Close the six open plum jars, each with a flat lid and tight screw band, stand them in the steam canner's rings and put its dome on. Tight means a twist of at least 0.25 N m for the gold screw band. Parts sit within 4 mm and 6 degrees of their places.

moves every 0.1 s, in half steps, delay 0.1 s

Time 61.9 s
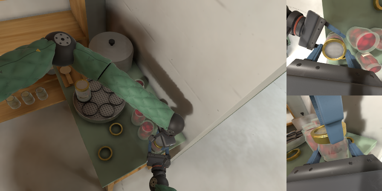C557 R561734332507516598600499493076e597642191 L561721327500600500493500600072e448622368

L494504499500610500500e515508490
L494504501500610500500
L494504501500608500500e509510492
L494504501500610500500
L494504501502610500500e515512490
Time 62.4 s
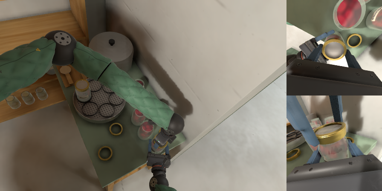C557 R561734332507516598600500493076e597642191 L561721327500600500575500566072e449621368

L494504501502608500500
L494504501500608500500e511508492
L494504501500608500500
L496504501502610500500e513510490
L496504501502610500500
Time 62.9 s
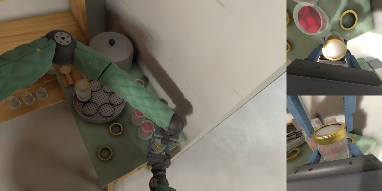C557 R561734332507516598600500493076e597642191 L561721327500600500596500471072e449620368

L496504501500608500500e513512490
L496504501500610500500
L496504501500608500500e509512492
L496504501500602500500
L496504501500592500510e513512490
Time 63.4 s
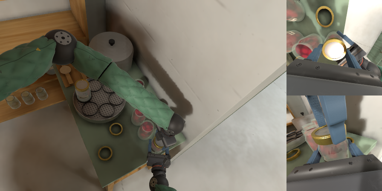C557 R561734332507516598600500493076e597642191 L561721327500600500528500404072e449620368

L496504501500560500500
L496504501500526500500
hold
L498494500502498500500
L498492498502470500500
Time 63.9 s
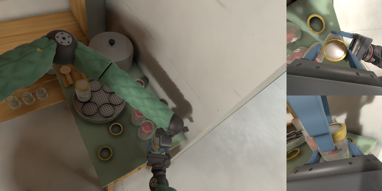C557 R561734332507516598600500493076e597642191 L561723327500600500492500400082e450620367

L498492498500434498500e505510495
L496494499500410498500e505510495
L496494501500400500500
L498496498500394500500e513514490
L498498498500394500500
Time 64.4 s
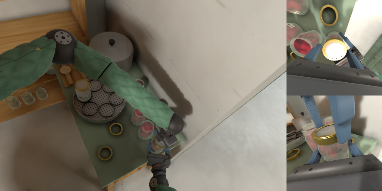C557 R561734332507516598600500493076e597642191 L561722327500600500567500426082e449620368

L498496500500394500500e507514493
L496498501500392500500
L496496501500394500500e509512492
L496498499500392500500
L498496498500394500500e507512493
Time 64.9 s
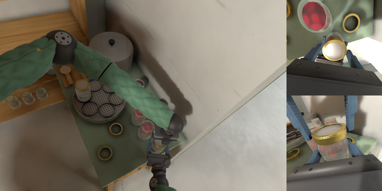C557 R561734332507516598600500493076e597642191 L561722327500600500600500505082e449620368

L496498499500392500500
L498496500502394500500e511514490
L496498501500394500500
L498496500500400500500e507512493
L496498499500410500460
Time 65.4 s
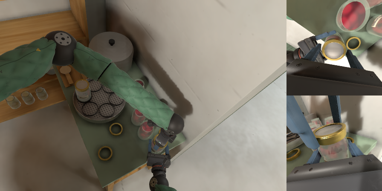C557 R561734332507516598600500493076e597642191 L560722327500600500551500586082e449621368

L498496498500440500460
L498498498500476500460
L498498500500494500460
L498498500500504498490
L498498500500532498490e509508492
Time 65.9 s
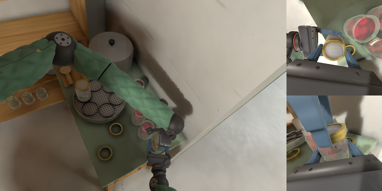C557 R561734332507516598600500493076e597642191 L560722327500600500516500599071e449622368

L498500500500566500490
L498500500500590500500e513508490
L498500498500604500500
L498500498500610500500e515508490
L498500498500610500500
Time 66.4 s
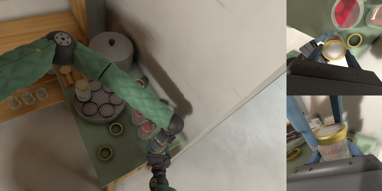C557 R561734332507516598600500493076e597642191 L561722327500600500577500563071e449621368

L496500499500612500500e509510492
L496500499500612500500
L496500499500610500500e509510492
L496500499500610500500
L496500499500612500500e513510490
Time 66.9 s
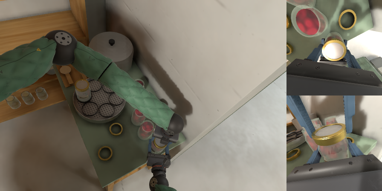C557 R561734332507516598600500493076e597642191 L561722327500600500590500456071e449620368

L494500499500610500500
L494500499500602500500e515510490
L494500499500590500500
L494500499500570500500
L494500499500558502500
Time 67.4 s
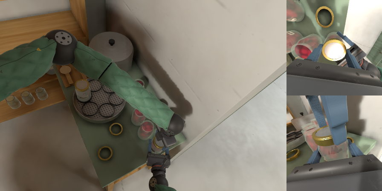C557 R561734332509516598600499491076e597642191 L561722327500600500532500405071e449620368

L496500501500542500500e515508490
L496500501502524500500
hold
hold
R496498499500492500520
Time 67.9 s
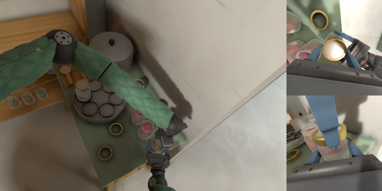C557 R561734332510516598599500490076e597642191 L561722327500600500512500401072e450619367

hold
hold
hold
L498496500500500500500
L498482500500494500500
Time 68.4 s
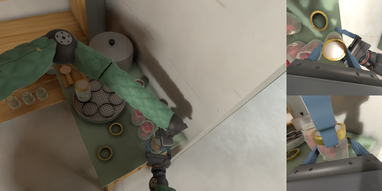C557 R561734332507516598600500493096e597642191 L561722327500600500509500400072e450619368

R496494501 L498460500500490500500
R496494501500500500500 L498428498500484500500
L495402497500480500500e502458502
Re498506511 L496390499502476498500e500450502
Re498508511 L498384498502474498500e500450502
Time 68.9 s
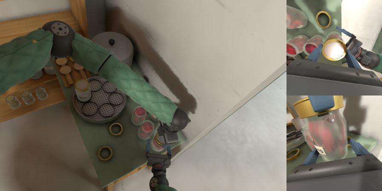C557 R561734332507516598600500493096e597642191 L561707327499600500522500403072e448613369

L496390501500476500500e498454500
L494386503500474500500e496452501
L479400520500474500500e481456509
L457416537500474498500e463462520
L438440557500474498500e440476532
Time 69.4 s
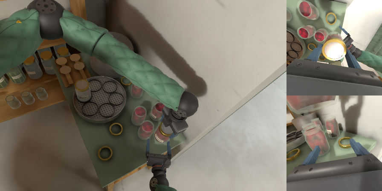C557 R561734332507516598600500493096e597642191 L558681329500600500545500411072e443597372

L423468565500474500500e433492535
L418486572500474500500e432498533
L418492572500474500500e428502532
L420492570500476500500e426506530
L420490570500476500500e429500526
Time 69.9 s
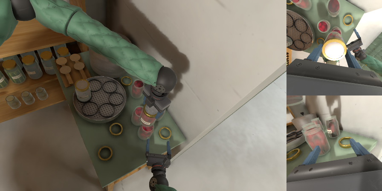C557 R561734332507517598600500493096e597642191 L538676348500600500565500424072e422591382

L420490570500474500500e425504524
L420490570500474500500e430504519
L418492570500474500500e428506518
L418492570500474500500e426508516
L418490572500474500500e429508513
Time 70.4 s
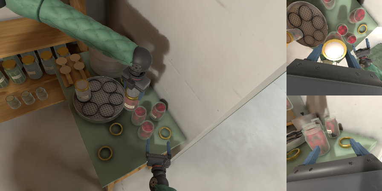C557 R561734332507516598600500493096e597642190 L517675367500600500581500442072e398589389

L420492570500476500500e433506509
L420492570502476500500e432508507
L422492567500474500500e434510505
L422488569500474500500e436506502
L420492570500476500500e435508500
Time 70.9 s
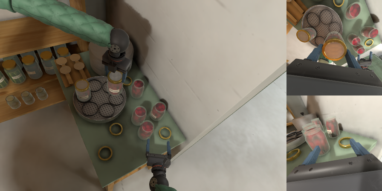C557 R561734332507516598600500493096e597642190 L495674388500600500594500465072e371589392

L418492570500476500500e435508498
L420492568500474500500e443510497
L422494567500474500500e449510496
L425498565500476500500e453512496
L438512555502482500500e467518497
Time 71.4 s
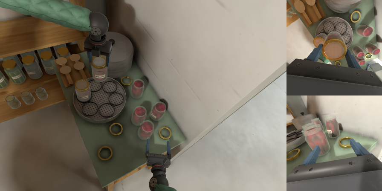C557 R561734332507517598600500493096e597642190 L476675405500600500599500485072e354590391

L452530540502488500500e486524500
L473542521500494500500e503530504
L485552510e515530506
L494556501e528528508
L498554498e530526507
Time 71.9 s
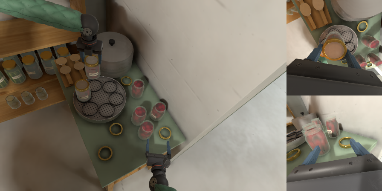C557 R561734332507517598600500493096e597642190 L467687414500600500600500493072e346595391

L499554496
L499554496
L497544496
L498530498
L500512498
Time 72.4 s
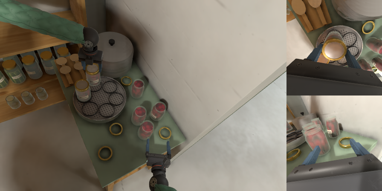C557 R561734332507517598600500493096e597642190 L466702414500600500600500493072e348602391

L499500496
hold
hold
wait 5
L501492496
hold
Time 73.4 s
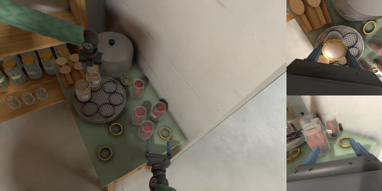C557 R561734332507517598600500493096e597642190 L467704414500600500600500493072e349604392

hold
hold
L499498496
L499504496
L499506496e525504504
L499506496
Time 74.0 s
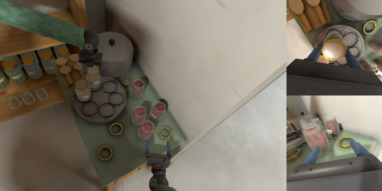C557 R561734332507517598600500493096e597642190 L467705414500600500600500493072e349604392

L499506496
L497506496
L498506498
L500506498
L499506496
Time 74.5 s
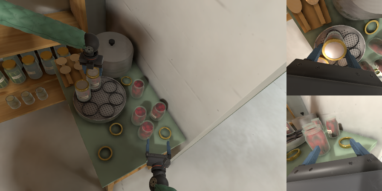C557 R561734332507517598600500493096e597642190 L467709413500600500600500493072e350605392

L499506496
L498506498
L498504498
L500498498
hold
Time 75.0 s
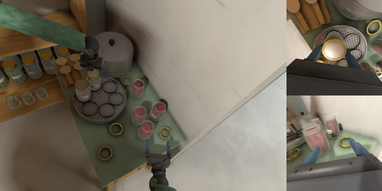C557 R561734332507517598600500493096e597642190 L467712413500600500600500493072e351607392

hold
hold
L498500498500500500513
hold
hold
L500498498
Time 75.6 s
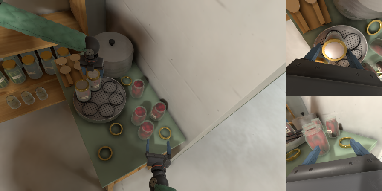C557 R561734332507516598600500493096e597642190 L467713413500600500600500493085e352607392

R498494488 L500484498502492500500
R498490472 L500460498502478500500
R492484461e499500492 L491436508500462500500e498478500
R483480458e503490479 L477420522500446500500e488470498
R472480474 L459440547500436500497e483484497
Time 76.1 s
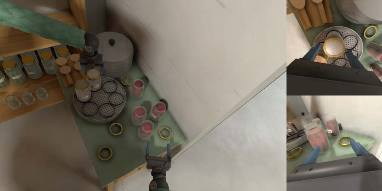C557 R560733327507516598600500493096e598641186 L466705414500600500600500509085e349604392

R459484497 L439484575498430500500e477506496
R451488524 L428524593500430500500e481522497
R446490541 L427540597500430500500
R450494541 L426544595500428500497e496526499
R462496528 L427544589500428500500e504524501
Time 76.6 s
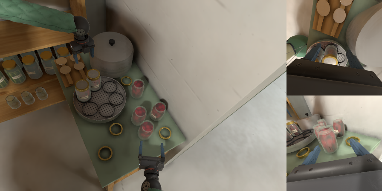C557 R550729329507516598600500493096e597641190 L452703434500600500575500566082e340604390

R478494514 L437544575502438500500
R490492504 L456550552502456500500
L472558529502476502500
L486566516e540536508
R502500498 L493562507
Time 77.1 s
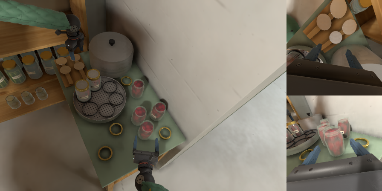C557 R544729333507516598600500493096e597643195 L438718452500600500535500594079e339610390

L498548502
L500530498
hold
hold
hold
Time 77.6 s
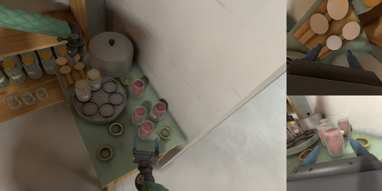C557 R544729334507517598600500493096e597643195 L436730454500600500535500594079e342615390

hold
hold
hold
R500502514 L502508498
R501506530 L501520496
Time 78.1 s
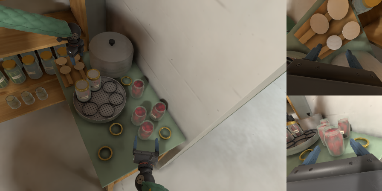C557 R544729334507517598600500493096e596644196 L437729454500600500535500594079e342616390

R503510544e491510554 L501526496
R504512552 L502524498
R504510550 L502524498e533516505
R503510542498500500500 L501524496
R503506530 L501524496
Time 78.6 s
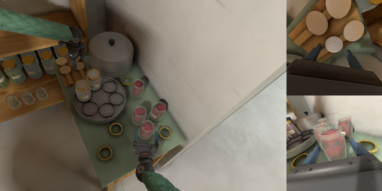C557 R545732346507517598600500493096e594646206 L437737454500600500535500594079e345619390

R499504520 L499526496
R501500508 L500522498
L500516498
L499508496
hold
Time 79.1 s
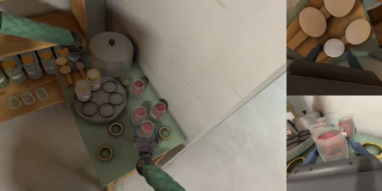C557 R546734351507517598600500493096e593647210 L437744454500600500535500594079e347622391

hold
R500498498500500500460 L500496498500500500460
R500498498500500500460 L500496498500500500460
R500498498500500500460 L499496496500500500460
R501496496502500500490 L499496496500500500490
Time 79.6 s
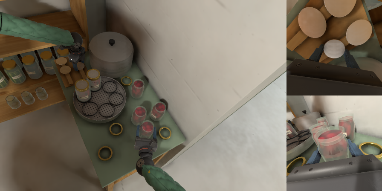C557 R546734351507518598600500493077e593647210 L437745454500600500535500594064e347623390

R501496496502500500490 L500496498500500500490
R502498498500500500490 L502496498502500500490
hold
hold
hold
hold
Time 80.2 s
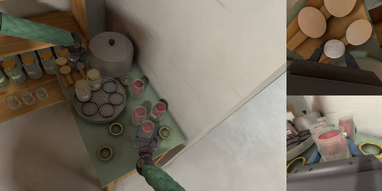C557 R546734351507518598600500493077e593647210 L437745454500600500535500594064e347623390

hold
R499494496 L499474496500494500500
R499490496 L499448496500488500500
R499486496 L499418496500482500500e501468504
R499484494 L503398493500476500500e496460503
R497486492 L512386484500472500500e501458504
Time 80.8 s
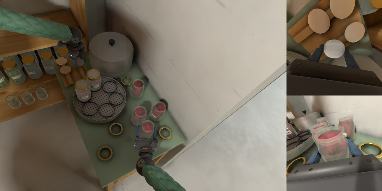C557 R546733351507518598600500493077e594646210 L437733454500600501525499597064e344618390

R496490490 L522386472498470500500e505460503
R496490490 L541398455498472500500e517464505
R498492490 L557418440498472500500e527472506
R496494490 L571442426500470500500e542480509
R496498490 L580464418500470502500e555492511
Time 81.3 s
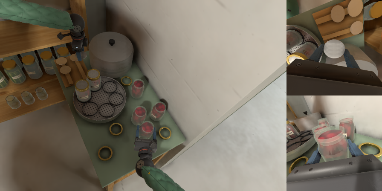C557 R545732349507517598600500493077e594646209 L447707443501600500498500600064e340605390

R497496492 L583478414500472502500e567498513
R499496494 L581486414500472500500e571496513
R497498494 L581492412500472498500e575500512
L581490414498472498500e581500511
R497498494 L583492412498470500500
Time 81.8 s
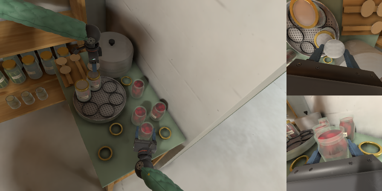C557 R544732348507517598600500493077e594646208 L469704420500600501471499596064e352601392

R499498496 L581490414500470500500
R499500496 L581492414500472500500e584502505
R500500498 L581492412500472498500e594504503
L583490412500472500500e597506500
R498498498 L581490412500472500500e595504497
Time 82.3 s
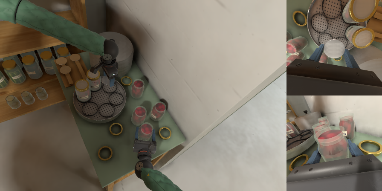C557 R544734348507517598600500493077e594647208 L491702397500600500446500584064e371600393

R497498496 L580492416500472498500e594506493
Re498506511 L581492414500470498500e600512490
L583488414500470500500e603510487
L582490416500472500500e601512484
L579496414500472500500e600516480
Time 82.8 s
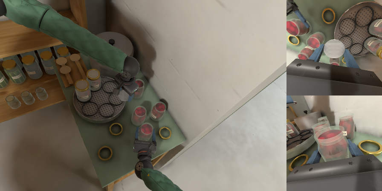C557 R544734347507517598600500493077e594647209 L516700372500600500424500565064e399599390

L579492414500470498500e599514476
L580492416500472498500e601512472
L576500417500474500500e598520468
L565504427500478500500e588520468
L553512441500484498500e576524469
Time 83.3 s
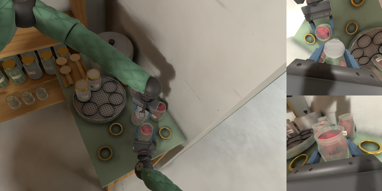C557 R544734347507517598600500493077e593646209 L536700351499600500411499545064e419600384

L540526457500492498500
L527540467
L512540484
L501534494
L498516500
